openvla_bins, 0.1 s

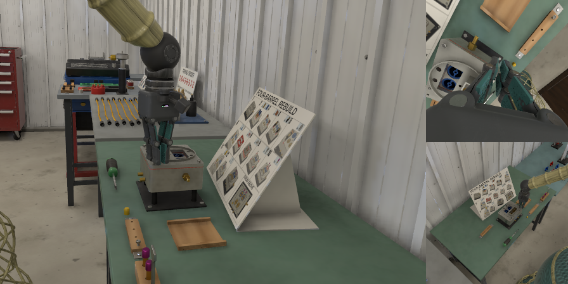R -128 28 940, -6 97 25, -81 10 -57, 7. Base. Camera 413, 6 -97 -26

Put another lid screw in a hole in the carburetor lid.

128 130 128 128 128 128 0 128 128 128
